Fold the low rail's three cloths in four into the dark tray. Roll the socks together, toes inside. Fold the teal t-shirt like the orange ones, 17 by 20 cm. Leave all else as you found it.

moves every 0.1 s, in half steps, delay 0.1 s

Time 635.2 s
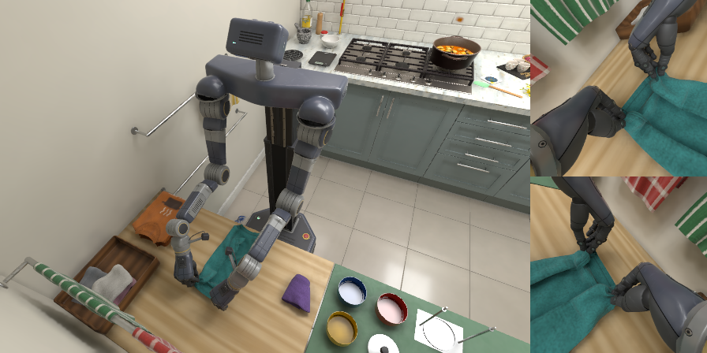C549 R412769352512599496502496400000t515538626i520553626m505553626r487547622l472549609e432722452 L441770335491599508585504552000t514460624i520447626m504451624r487453622l472451609e511719407

R507478512498500501500 L507478514498500501500
R507478512498500501500 L507478514496500501500
R507480512498500501500 L507480512498502501500
R504488507 L504488507
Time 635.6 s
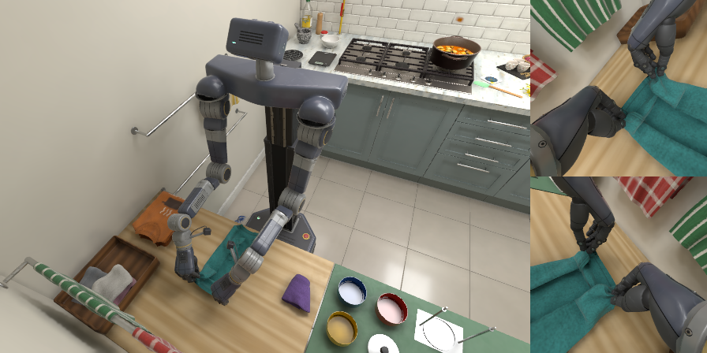C549 R414765355510599494502494400000t515538626i520553626m505553626r487547622l472549609e433723456 L442765338490599505585506552000t514460624i520447626m504451624r487453622l472451609e513721411

L503496503
hold
R500498502
hold
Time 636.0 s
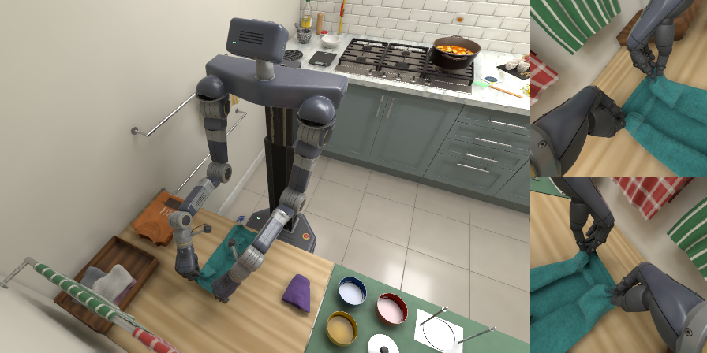C549 R414763356510599494502494400000t515538626i520553626m505553626r487547622l472549609e433724457 L443764338489599505586506551000t514460624i520447626m504451624r487453622l472451609e514722411

hold
hold
hold
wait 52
R506488510498500501500 L504486509498498501500
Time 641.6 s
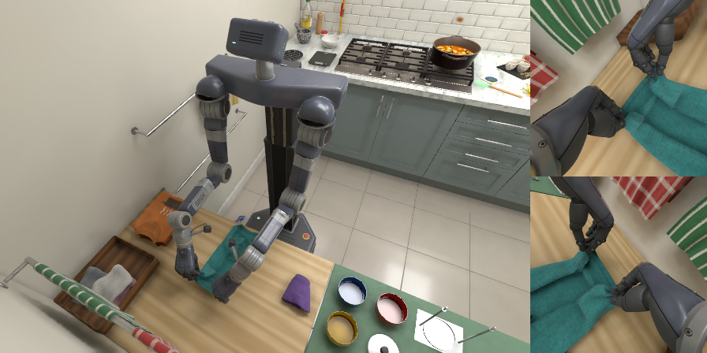C549 R414763356510599494502494400000t515538626i520553626m505553626r487547622l472549609e433724457 L443764338489599505586506551000t514460624i520447626m504451624r487453622l472451609e514722411

R510476517496500501500 L508474518495498503500
R512470519495498503500 L511470523495500503500
R512472518495498503500 L511472521
R512472518 L510472519498500501500
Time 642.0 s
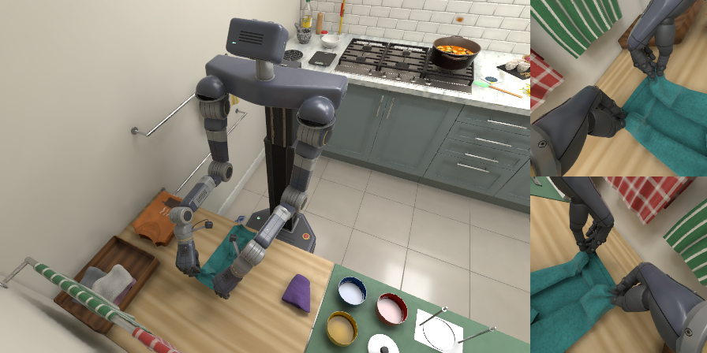C549 R416759358509599491502491400000t515538626i520553626m505553626r487547622l472549609e434725460 L444760341488599503585509552000t514460624i520447626m504451624r487453622l472451609e516723415

R510474517498500501500 L510472519495500503500
R508472517496500501500 L509472521
R512472519496500501500 L509472521498500501500
R512472519496500501500 L509472521496500501500
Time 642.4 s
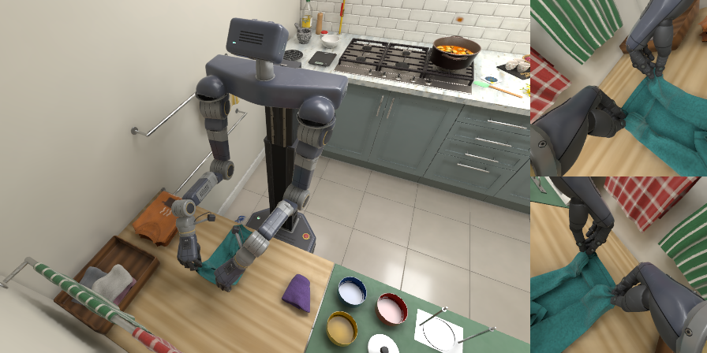C549 R418753362508599488503488401000t515538626i520553626m505553626r487547622l472549609e436726464 L446754345486599500585512552000t514460624i520447626m504451624r487453622l472451609e518725418

R512474519498500501500 L511474521496500501500
R513480524497500503500 L513478524497500503500
R516486527495500503500 L515486531497500503500
R517488529 L518490534495500503500
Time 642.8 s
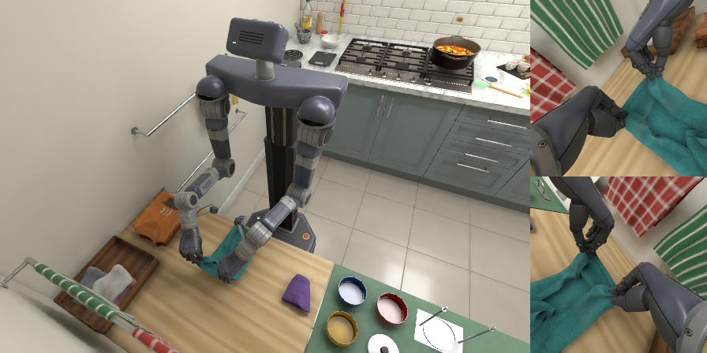C549 R420748366506599486503485401000t515538626i520553626m505553626r487547622l472549609e437727468 L448748350485599497585514551000t514460624i520447626m504451624r487453622l472451609e521726422

R519490532498500501500 L518490534
R517490531495500503500 L516488533498500501500
R517490531495500503500 L517488531496500501500
R517490531 L517490531495500503500
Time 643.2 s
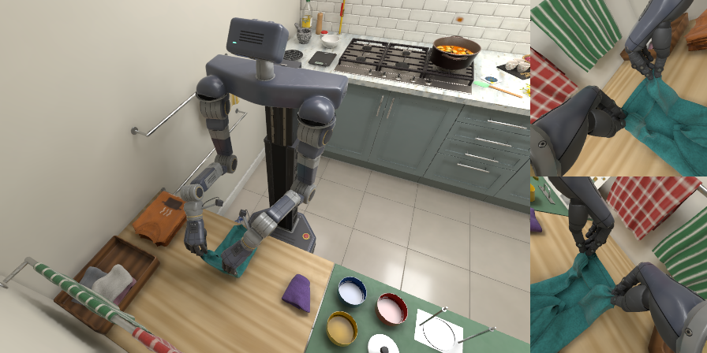C549 R424746372504598482503482402000t515539626i520553626m505553626r487547622l472549609e439728476 L452746357483598494584517551000t514460624i520447626m504451624r487453622l472451609e526728429

R517488529498498501500 L516490533
R517488529495498503500 L516490533498500501500
R517492531495500503500 L517492531496500501500
R517500531496500501500 L519500532495500503500
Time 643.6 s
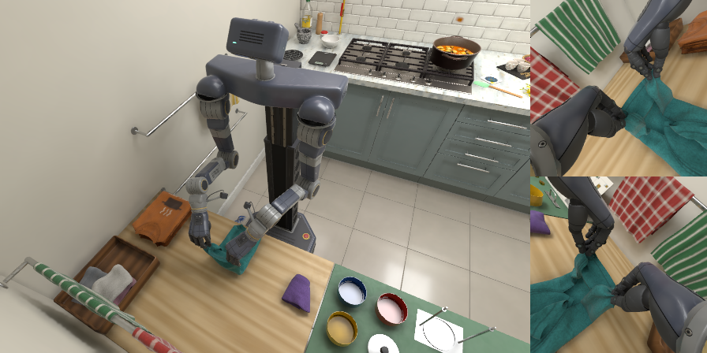C549 R427743379503598479504479402000t515539626i520553626m505553626r487547622l472549609e440729484 L455744364482598491584520551000t514460624i520447626m504451624r487453622l472451609e532729435

R517508531496500501500 L518508534495502503500
R517512531495500503500 L516512533495502503500
R517514529495500503500 L516512533495500503500
R517514529495500503500 L516514533495500503500
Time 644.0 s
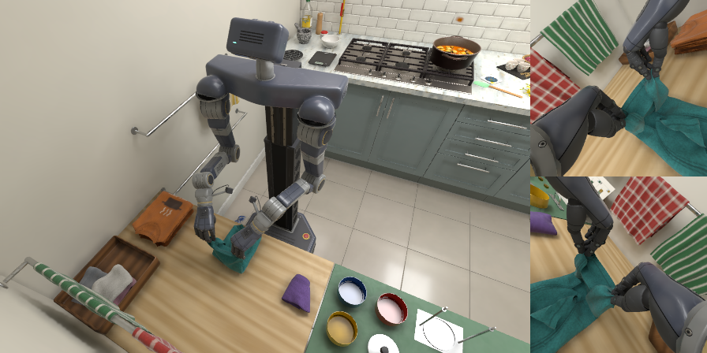C549 R431745385501597476504476403000t515539626i520553626m505553626r487547622l472549609e441728494 L459745370480597488584524549000t514460624i520447626m504451624r487453622l472451609e539728443

R517512531495500503500 L516514533495500503500
R519514532495500503500 L516514533495500503500
R519514530495500503500 L517512531
R517514529495500503500 L517512531496500501500
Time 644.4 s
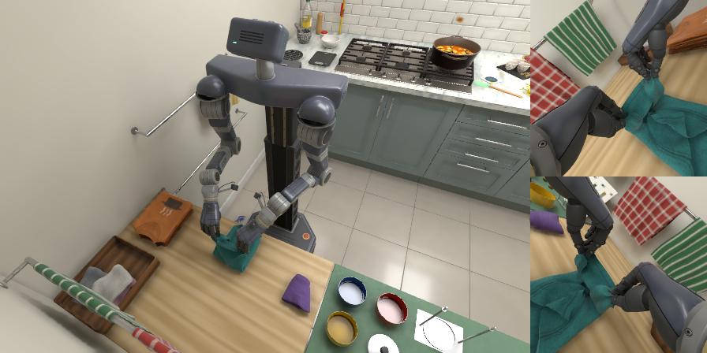C549 R435748392499596472505472404000t515539626i520553626m505553626r487547622l472549609e442725505 L462748377478596484583527548000t514460624i520447626m504451624r487453622l472451609e547726451

R515514529 L517514531495500503500
R513516524496500501500 L514518526495500503500
R510520519496500501500 L512520519
R508524517497500503500 L510522517498500501500
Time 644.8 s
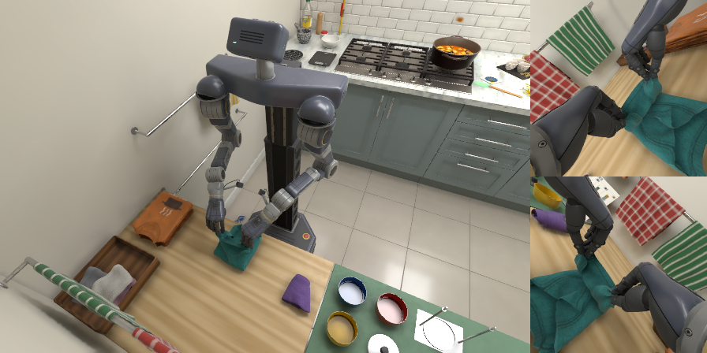C549 R438751397498595469505469405000t515539626i520553626m505553626r487547622l472549609e443722514 L466751383476595481583530547000t514460624i520447626m504451624r487453622l472451609e554723458

R509524515497500503500 L508524517497500503500
R509522515496500501500 L508524517495500503500
R509522515 L510522517
R509522515498500501500 L510522517498500501500
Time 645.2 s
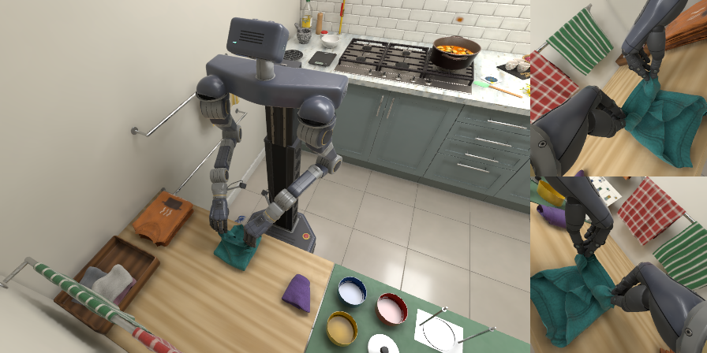C549 R439756400496594466506467406000t515539626i520553626m505553626r487547622l472549609e444719519 L468756387475594478582533547000t514460624i520447626m504451624r487453622l472451609e558720462

R508522517497500503500 L510522517497500503500
R508522517495500503500 L508522517495500503500
R509522515 L508524517
R509522515498500501500 L510522517498500501500
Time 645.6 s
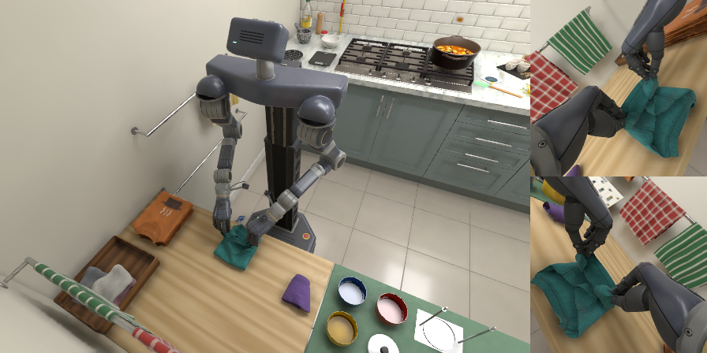C549 R441761404495593464506464407000t515539626i520553626m505553626r487547622l472549609e444717523 L470761390473593476582536546000t514460624i520447626m504451624r487453622l472451609e562717465

R509522515496500501500 L510522517496500501500
R509524515496500501500 L509522515496500501500
R509522515497500503500 L509520515497500503500
R504512509 L506514510
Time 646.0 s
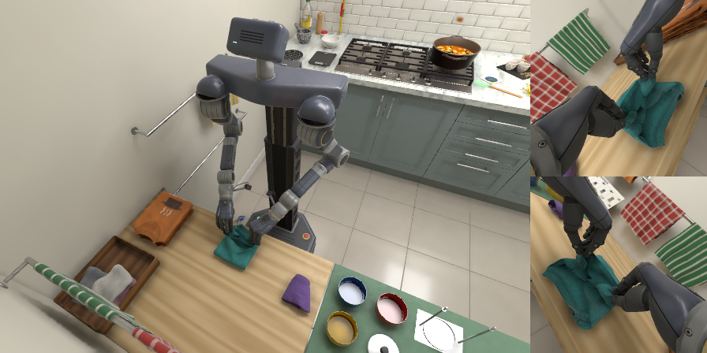C549 R443767407494592462507462408000t515539626i520553626m505553626r487547622l472549609e445715526 L471767394472592473581537545000t514460624i520447626m504451624r487453622l472451609e566715466

hold
R500500500
hold
hold
hold
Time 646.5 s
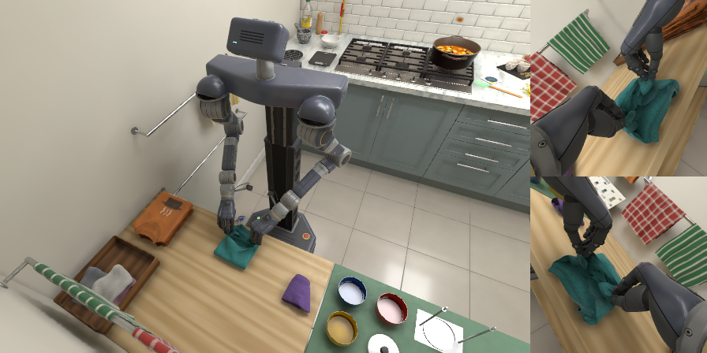C549 R444768408493592461507462408000t515539626i520553626m505553626r487547622l472549609e446714527 L472768395471592473581539545000t514460624i520447626m504451624r487453622l472451609e567714466

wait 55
R501504502500500498500 L501502502500500498500
R503508505503502497500 L503506503503500497500
R503508505505502497500 L503508503505500497500
R501506502505500497500 L506508501505500497500
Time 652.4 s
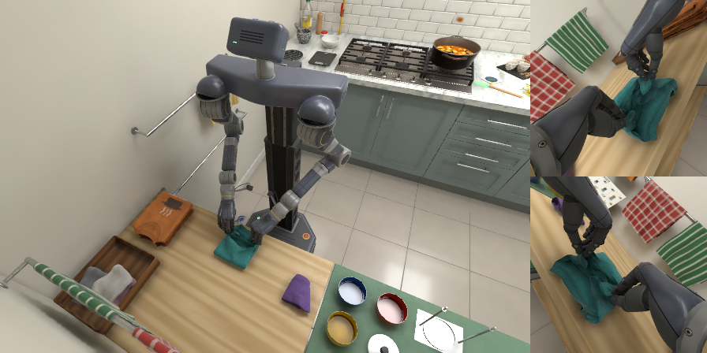C549 R444769408494592462506463407000t515539626i520553626m505553626r487547622l472549609e446714527 L472769395473593474581537545000t514460624i520447626m504451624r487453622l472451609e567714466

R502504500 L504504501
hold
hold
hold
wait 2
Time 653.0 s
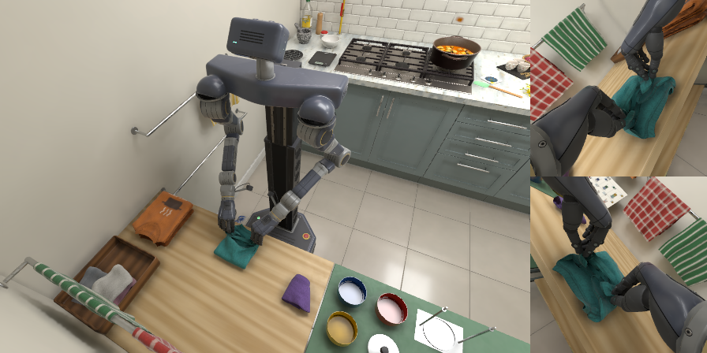C549 R444770408495593464506464407000t515539626i520553626m505553626r487547622l472549609e446715526 L473770395474593476582535546000t514460624i520447626m504451624r487453622l472451609e567714466

R500498502502500500500t503532485i499481492m500492496 Lt504473487i500519492m501505497
Rt502521490i500491496m500498497r500506500l499505501 L501500502502500500500t503483492i501510495m501499499r500494500l499495501
R501500502502500499500t500501497i500505499m500508499r500512500l499514501 L501500502502500499500t502502499i502495500m500488501r499483502l499488501
R501500502t499488499i499514500m500512500r500515500l500517500 L501498502502500499500t501514500i501488500m500483501r500483500l499481500
R501498502502500499500t500485500i500517500m500513501r500516500l501513500 L500498502502500499500t500517501i500484500m500484501r501489499l501487499
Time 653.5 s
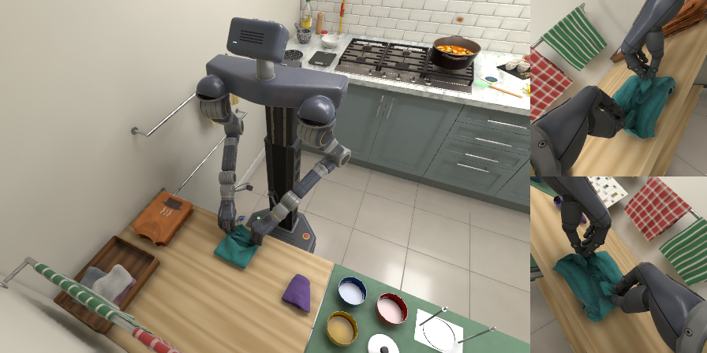C549 R444770409495594465506466406001t515540624i521555626m504556625r487553622l471555610e446715526 L473770396474594477582534546000t515459623i521445626m504447624r487446623l472445610e567714466

Rt500486500i500511499r500509500l501507499 L501500502502500499500i500489499r501493499
R501498502502500499500t500495500i500503499m500503500r500505500l501505499 L501498502t500505500i500496499m500497500l501496499
L501498502502500499500r500497500l500497500
R501500502502500499500l500502500 Lt500499500
